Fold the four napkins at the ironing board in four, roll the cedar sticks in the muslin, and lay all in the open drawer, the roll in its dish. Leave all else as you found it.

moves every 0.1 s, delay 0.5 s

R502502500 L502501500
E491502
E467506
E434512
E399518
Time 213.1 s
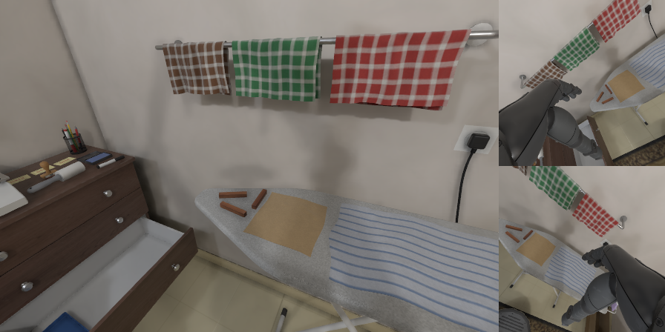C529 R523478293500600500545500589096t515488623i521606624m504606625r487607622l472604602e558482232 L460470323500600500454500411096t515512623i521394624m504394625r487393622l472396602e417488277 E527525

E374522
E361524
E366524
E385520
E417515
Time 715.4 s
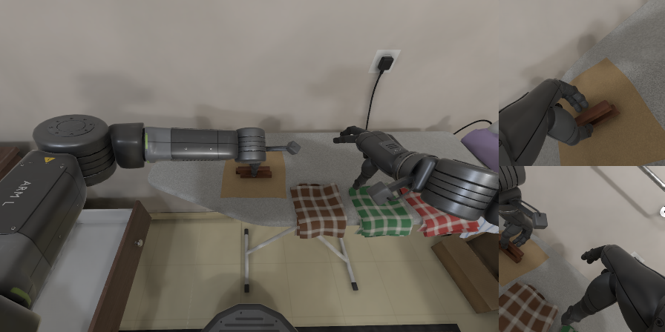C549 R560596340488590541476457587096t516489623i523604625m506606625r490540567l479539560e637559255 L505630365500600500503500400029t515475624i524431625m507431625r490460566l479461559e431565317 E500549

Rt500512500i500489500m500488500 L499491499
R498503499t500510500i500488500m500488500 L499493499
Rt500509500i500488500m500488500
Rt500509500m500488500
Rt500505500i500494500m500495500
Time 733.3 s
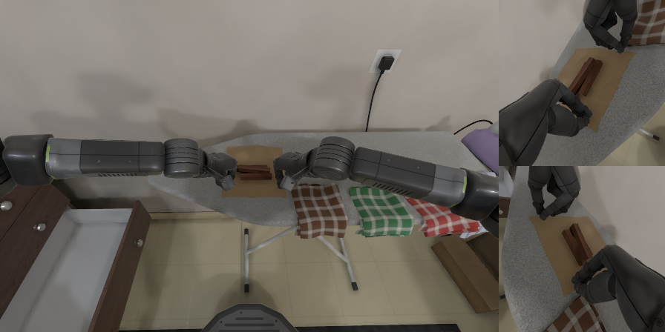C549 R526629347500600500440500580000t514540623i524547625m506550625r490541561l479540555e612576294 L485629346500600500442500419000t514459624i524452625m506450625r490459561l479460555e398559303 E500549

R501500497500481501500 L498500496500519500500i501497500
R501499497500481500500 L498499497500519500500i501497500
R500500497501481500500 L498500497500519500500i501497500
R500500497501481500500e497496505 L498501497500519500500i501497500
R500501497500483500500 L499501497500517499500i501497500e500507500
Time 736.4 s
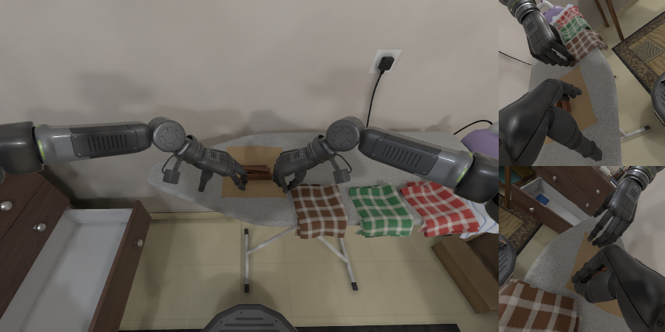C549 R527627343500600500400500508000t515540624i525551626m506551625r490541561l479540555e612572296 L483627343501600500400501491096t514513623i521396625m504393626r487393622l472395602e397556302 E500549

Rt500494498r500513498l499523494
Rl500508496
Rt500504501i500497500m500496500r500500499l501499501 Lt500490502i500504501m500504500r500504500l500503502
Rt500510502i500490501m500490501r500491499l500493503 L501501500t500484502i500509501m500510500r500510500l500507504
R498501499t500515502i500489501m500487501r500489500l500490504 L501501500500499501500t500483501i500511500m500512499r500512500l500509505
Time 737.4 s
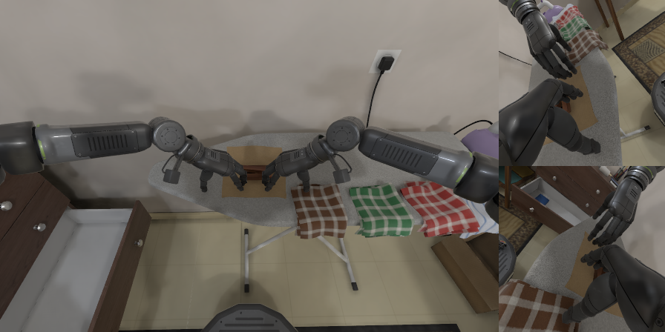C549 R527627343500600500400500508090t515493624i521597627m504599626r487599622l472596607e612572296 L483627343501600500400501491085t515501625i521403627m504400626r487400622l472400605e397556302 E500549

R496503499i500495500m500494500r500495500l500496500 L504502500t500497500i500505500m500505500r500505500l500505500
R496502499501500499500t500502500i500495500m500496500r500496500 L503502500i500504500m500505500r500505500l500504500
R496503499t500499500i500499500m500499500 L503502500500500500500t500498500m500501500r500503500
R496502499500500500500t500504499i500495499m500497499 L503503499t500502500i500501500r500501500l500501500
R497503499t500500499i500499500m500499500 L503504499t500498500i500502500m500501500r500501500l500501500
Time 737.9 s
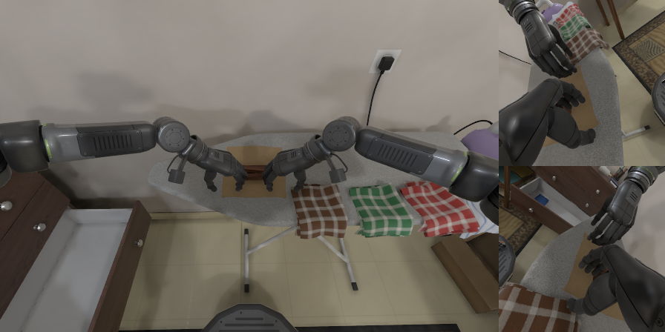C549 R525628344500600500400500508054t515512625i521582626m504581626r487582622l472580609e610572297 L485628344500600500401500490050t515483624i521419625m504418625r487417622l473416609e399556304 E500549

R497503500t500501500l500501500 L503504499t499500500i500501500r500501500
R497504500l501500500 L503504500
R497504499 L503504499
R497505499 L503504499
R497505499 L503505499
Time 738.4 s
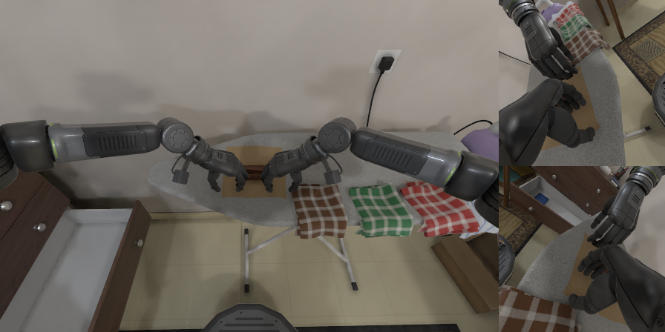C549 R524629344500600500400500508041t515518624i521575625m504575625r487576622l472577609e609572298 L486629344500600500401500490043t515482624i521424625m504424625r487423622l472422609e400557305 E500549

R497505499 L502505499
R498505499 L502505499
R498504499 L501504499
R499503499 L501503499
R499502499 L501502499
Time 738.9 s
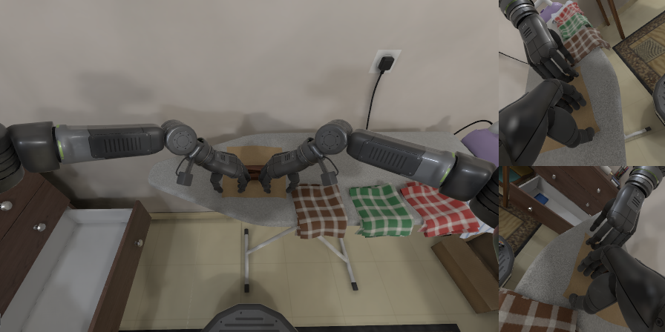C549 R522630344500600500400500508042t515518624i521575626m504575626r487576622l473578609e608573299 L488630344500600500401500490042t515481624i521425625m504425625r487424622l472422609e401558305 E500549

hold
L500501500
hold
hold
R500502499 L500502498
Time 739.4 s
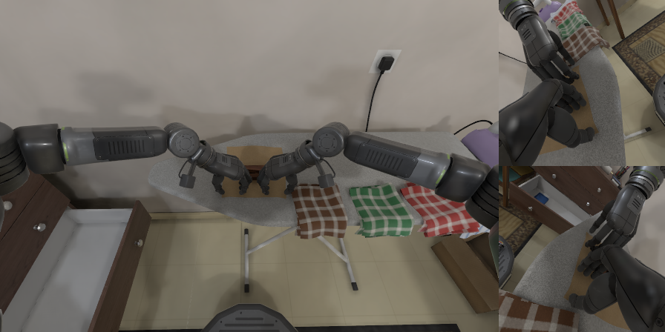C549 R521632344500600500400500508042t515518624i521575626m504575626r487576622l473578609e607574299 L489632344500600500401500490042t515481624i521425625m504425625r487424622l472422609e402559306 E500549

R500503499 L500503498
R499505499 L500504498
R499505499 L500504498
R499505499 L500504498e501497501
R500504499 L500504498
hold
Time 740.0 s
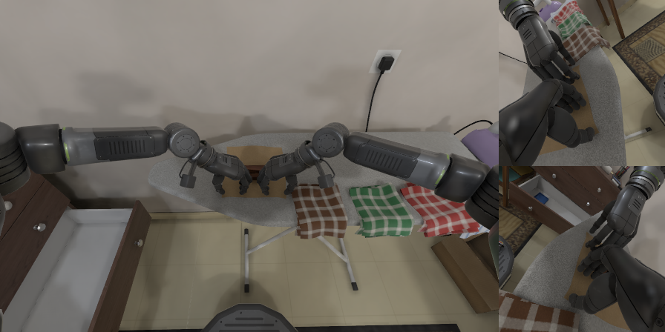C549 R521632344500600500400500508042t515518624i521575626m504575626r487576622l473578609e607575299 L489632344500600500401500490042t515481624i521425625m504425625r487424622l472422609e403559306 E500549

hold
hold
hold
R500502499 L500501499
R500503499 L500503499
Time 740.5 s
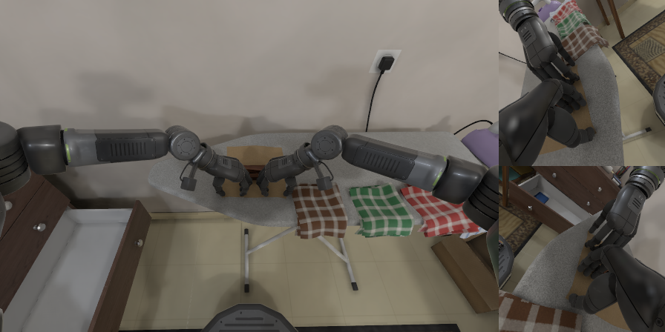C549 R521634344500600500400500508042t515518624i521575626m504575626r487576622l473578609e607576299 L489634344500600500401500490042t515481624i521425625m504425625r487424622l472422609e403559306 E500549

R500504499 L500504499
R500504499 L499504499
R500504499 L499504499
R500505499 Li500499500
Rm500501500
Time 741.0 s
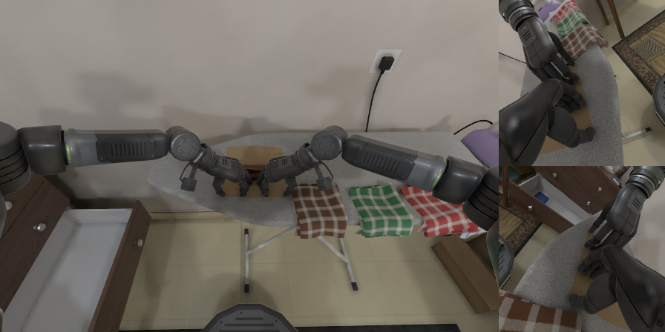C549 R521634344500600500400500508042t515518624i521575626m504575626r487576622l473578609e607576299 L489634344500600500401500490042t515481624i521425625m504425625r487424622l472422609e403559306 E500549

R500504499t500501500 Lt501500500
hold
hold
hold
Rt500502500m499501500
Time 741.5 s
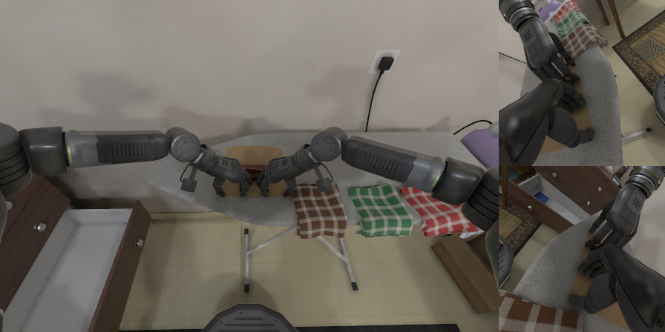C549 R521635344500600500400500508042t515518624i521575626m504575625r487576622l473578609e606576299 L489635344500600500401500490042t515481624i521425625m504425625r487424622l472422609e403560307 E500549

Ri499501500
hold
Lt501501500
Li500498500
Rm501500500
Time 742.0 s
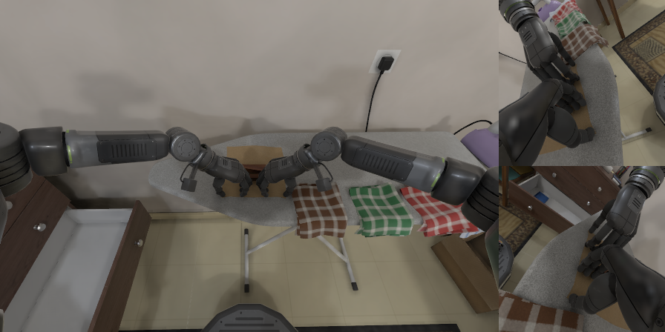C549 R521635344500600500400500508042t515518624i521575626m504575625r487576622l473578609e606576299 L489635344500600500401500490042t515481624i521425625m504425625r487424622l472422609e403560307 E500549

Rt501506500i500495500m501495500r500494500l500496500 L500504499t500495500i500504500m500505500r500506500l500505500
R498504499 L501504499
Rm500495500r500494500 L502504499r500506500l500505500
R497504500t500505500i500494500m500495500r500494500l500496500 L502504499t500495500i500505500m500505500r500506500l500505500
Rt500505500i500494500m500495500r500494500l500496500 L502504499t500495500i500505500m500505500r500506500l500505500
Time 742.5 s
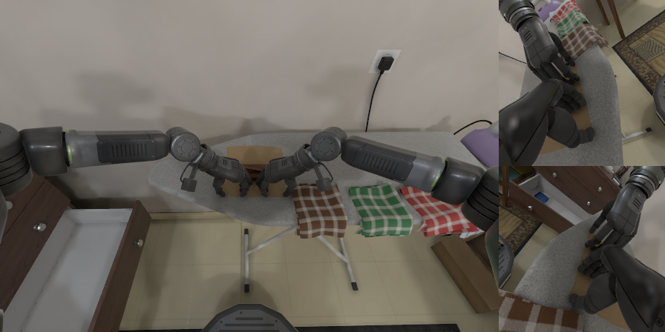C549 R521635344500600500400500508042t514518624i521575625m503575625r487576622l473578609e606576299 L489635344500600500401500490042t515482624i521425625m504425625r487424622l472422609e403560307 E500549

R497504499t500506500i500494500m500495500r500494500l500496500 L502504499t500495500m500505500r500506500l500505500
R498504499t500506500i500493500m500495500r500494500l500495500 L502504499t500494500i500505500m500505500r500506500l500505500
R498504499t500506499i500493499m500495500r500494500l500495500 L502504499t500494500i500505500m500505500r500506500l500505500
R498504499t500507499i500493499m500495500r500494500l500495500 L502504499t500493500i500505500m500505500r500506500l500505500
R498504499t500506499i500492499m500495500r500494500l500495500 L502504499t500493500i500506500m500505500r500506500l500505500
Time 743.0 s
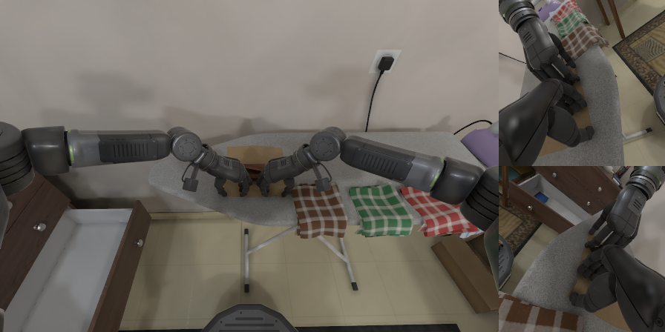C549 R520635344500600500400500508034t515521625i521571626m504570625r487569622l473573609e606576300 L490635344500600500401500490035t515479625i521429625m504430625r487432622l472428609e404560307 E500549

R498504499t500504500i500494500m500495500r500494500l500495500 L502504499t500492499i500506500m500505500r500506500l500505500
R499504499t500503500i500494500m500495500r500494500l500495500 L502504499t501492499i500507499m500505500r500506499l500505500
R499504499t500503501i500493500m500495500r500494499l500494500 L502504499t501493499i500508499m500505500r500506499l501505500
R499505499t500504500i500497499m500495500r500494499l500494500 L502504499t500495500i500507499m500505500r500506500l501505500
Rt500505500i500499499m500495500r500495500l500494500 Lt500496500i500506500m500505500r500505500l500505500
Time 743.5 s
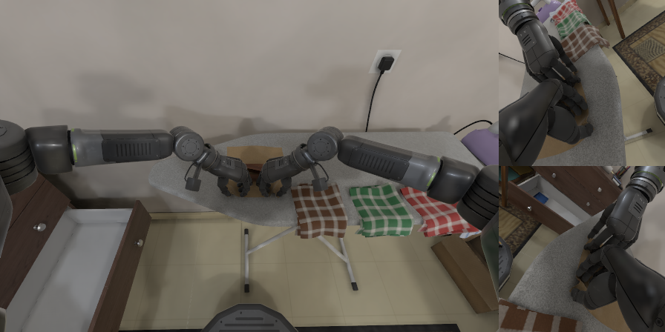C549 R519635344500600500400500508019t515529624i521565626m504562625r487559622l473566609e605577300 L491635344500600500401500490024t515474625i521434626m504438625r487441622l472436609e405560308 E500549

R501504499t500506500m500495500l500494500 Lt500496500i500506500m500505500l500505500
R501504499t500506500m500495500l500494500 Lt500495500i500507500m500505500l500505500
Rt500507500m500495500l500495500 L498505498t500495500i500508499m500506500
Rt500508499 Lt500495500i499509498
Rt500509499m500498499 L498505498499501501500t500493500m500504499
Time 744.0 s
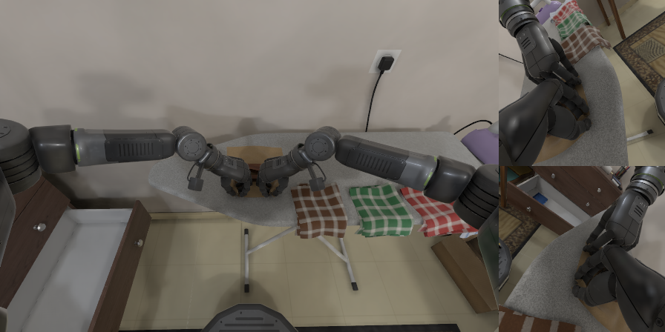C549 R517635344499600500400499508007t515534625i521558626m504554626r487550621l472557610e604577301 L493635344500600500401500490007t515464624i521441626m504445625r487450622l473444609e406560308 E500549

R500504499t500506498i500499500m500497499 Lm500502498l500501500
Rt500511496i500496499m500496498 Lt500492497i499506498m501504498
Rt501515494i500494498m501494497 L497504499t501485495i499511496m501506497
Rt500516494i500493498m501494497 Lt501481493i499513495m501507497
Ri500495498
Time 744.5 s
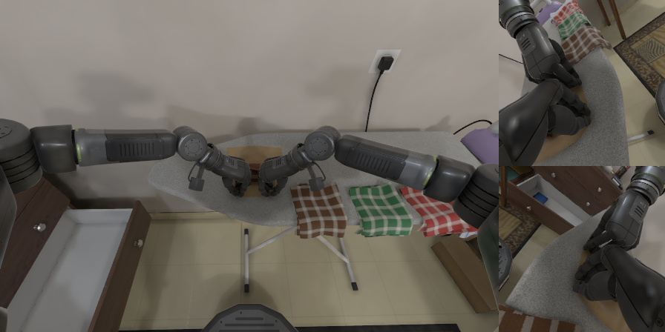C549 R517635344500600500400500508001t515538626i521559625m504549626r487547622l472549610e604577301 L493635344501600500401501490000t515461625i522448626m504450627r487453621l472450609e406560308 E500549

L498504498
Lt501482494
hold
hold
R500502499
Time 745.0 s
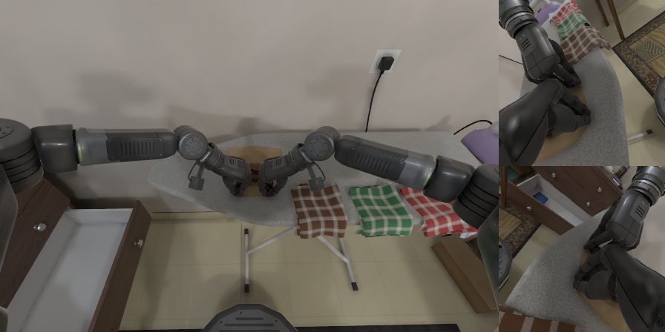C549 R517635344500600500400500508000t517543624i521556625m504549626r487547622l472549610e604577301 L493635344500600500400500491000t515460626i522448626m504450626r487453621l472451609e406560308 E500549

R500501499 L498503499
R500499500 L498501499
R500497500 L498499499
R500494501 L498496500500499500500
R500493501t499512495 L499494500
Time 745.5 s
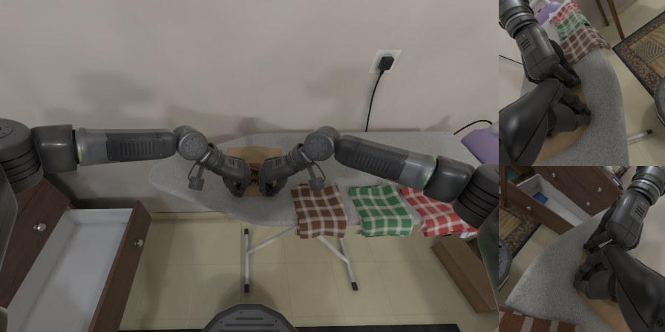C549 R517635344500600500400500508000t517544624i521556625m504549626r487547622l472549610e604577301 L493635344500600500400500491000t515459626i522449626m504450626r487453621l472451609e406560308 E500549

R500492502 L500493501
R500492502 L500493501
R500492502 L500492503
R500493503 L500492503
R500494503 L500493503
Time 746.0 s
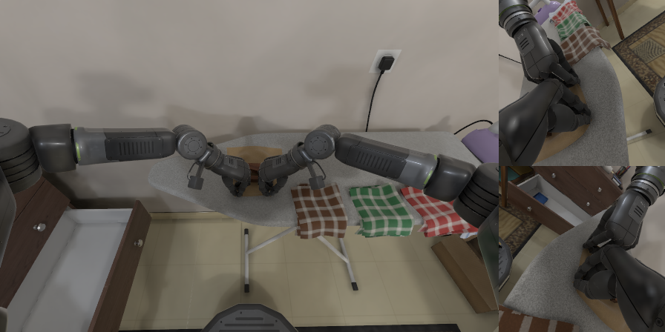C549 R517634344500600500400500508000t517544624i521557625m504549626r487547622l472549610e604576301 L493634344500600499400500490000t515459626i522449626m504450627r487453621l472451609e406560308 E500549

R500494504 L500494503
R500494503 L500495504
R500495504 L500495504
R500496503 L500496503
R500497503 L500497502
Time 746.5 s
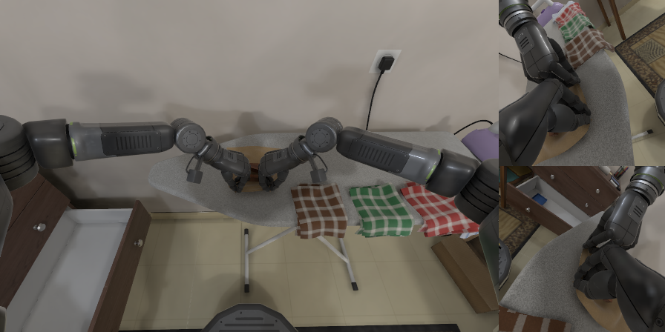C549 R517629346500600500400500508000t517545624i521557625m504549626r487547622l472549610e604574302 L493630346500600500401500490000t515459626i522449626m504451627r487453621l472451609e405558308 E500549

L500499501
hold
hold
L499501500
R499500500 L499500501501500500500
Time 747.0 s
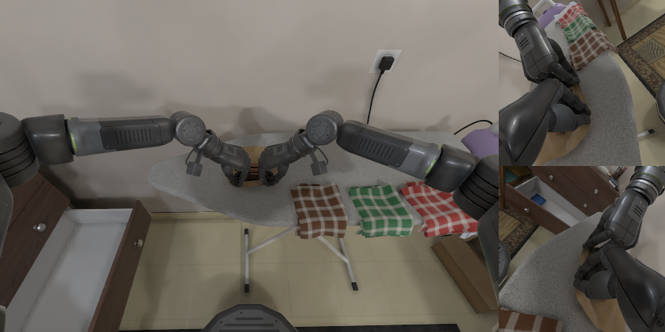C549 R517627348500600500400500508000t517545624i521557625m504549626r487547622l472549610e603573303 L493627348500600500401500490000t515459626i522449626m504450627r487453621l472451609e406557308 E500549

R499498502 L500498502
R499496504 L500496503
R500495505 L501495505
R500496506 L500495506
R500496507 L501495507
R499497508 L500496508
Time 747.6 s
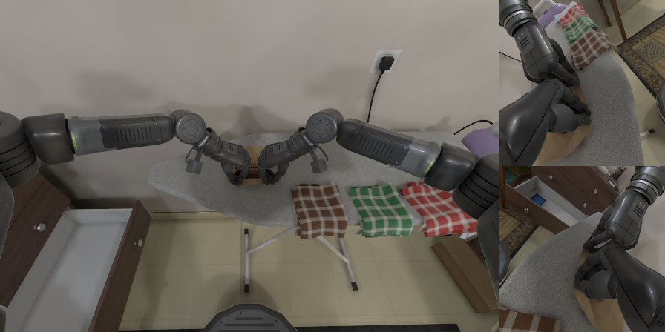C549 R517626349500600500400500508000t517545624i521557625m504549626r487547622l472549610e603573303 L493626349500600500401500490000t515459626i522449626m504451627r487453621l472451609e406557308 E500549

R499497509 L500497509e504496502
R500498509 L500499509e506497503
R500498509 L500499509501501500500e507498504
R500499509 L500499509
R500499509 L499499509
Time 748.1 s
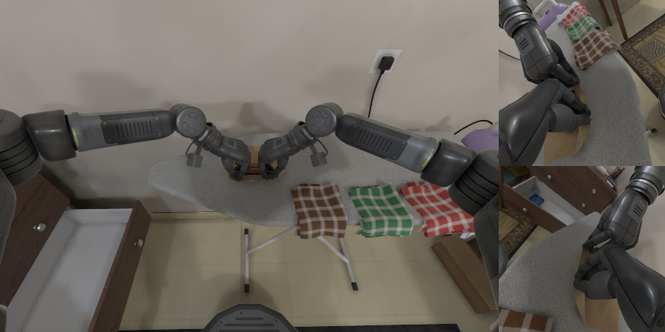C549 R517624352500600500400500508000t517545624i521557625m504549626r487547622l472549610e601572304 L493624351500600500401500490000t515459626i522449626m504451627r487453621l472451609e407557309 E500549

R500499510 L500499510
R500501510 L500501509
R500503509 L500503509
R500504509 L499504510
R500504508 L500504509
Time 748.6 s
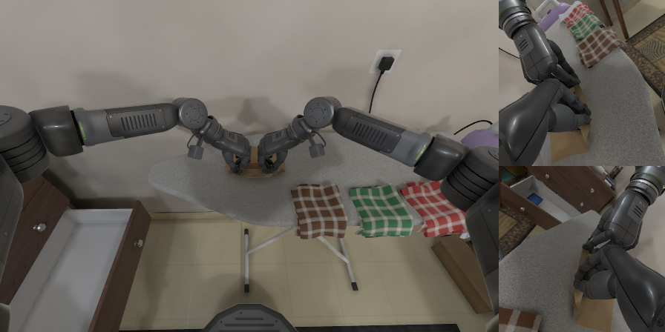C549 R517623357500600500400500508000t517545624i521557625m504549626r487547622l472549610e598572306 L493623356500600501400500491000t515459626i522449626m504451626r487453621l472451609e410556310 E500549

R499504508 L500504508
R500505508 L500504508
R500505508 L500505508
R500505508 L500506507
R500505507501500499500e493497504 L500506506
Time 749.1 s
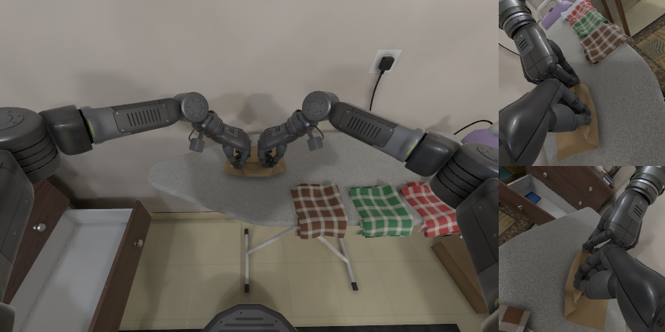C549 R517623362500600500400500508000t517545624i521557625m504549626r487547622l472549610e595572308 L493623362500600501400500491000t515459626i522449626m504451627r487453621l472451609e413558311 E500549

R500505504e495496504 L499505505
R499504502 L500503503
R500503501
R500501500
L500501499
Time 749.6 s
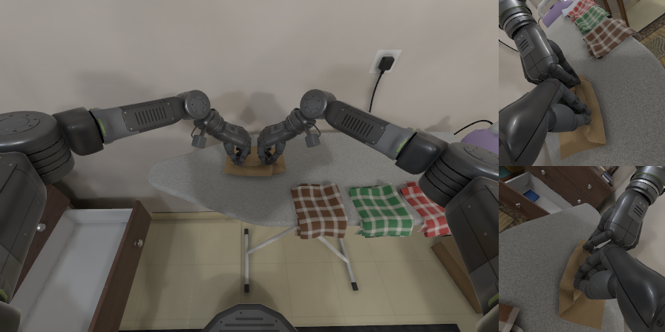C549 R517625367500600500400500508000t517545624i521557625m504549626r487547622l472549610e591573309 L493625366500600501400500491000t515459626i522449626m504451626r487453621l472451609e416561312 E500549

hold
hold
R500500499 L500500499
hold
Re500501501 Le500498501
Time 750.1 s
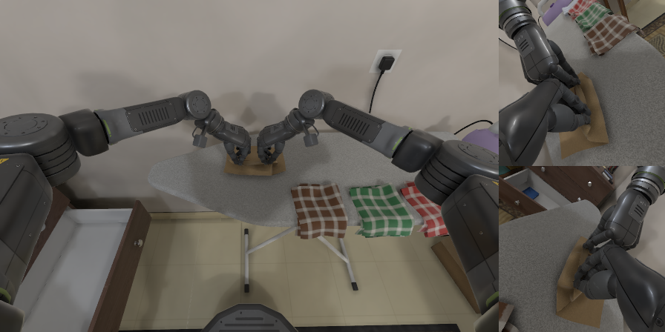C549 R517626368501600500400501508000t517545624i521557625m504549626r487547622l472549610e590573310 L493626368500600501400500491000t515459626i522449626m504451626r487453621l472451609e418562313 E500549

R500500499e501503502 Le499500502
Re502504502 L499500499e498502502
Re502505503 Le498503502
Re502505503 Le498504502
R500499499e503507503 L500500499e497506502
Re503508504 Le497506502
Re504509504 Le496507503
Re504510504 Le496508503
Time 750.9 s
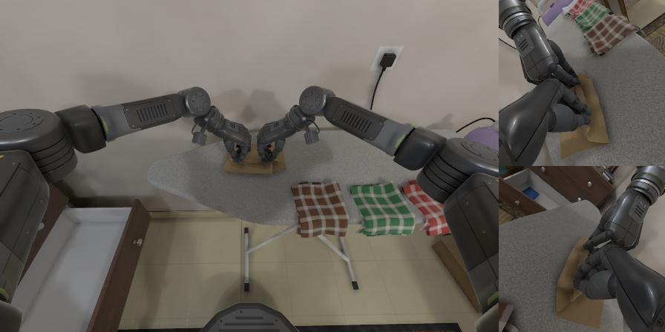C549 R517624368501600500400501508000t517545624i521557625m504549626r487547622l472549610e590571310 L493624368500600501400500491000t515459626i522449626m504451626r487453621l472451609e417560313 E500549

Re504511505 L500499499e496509503
Re504511505 Le496509503
Re504511506 Le496510503
Re504512506 Le496510504
Re504513506 Le496511504
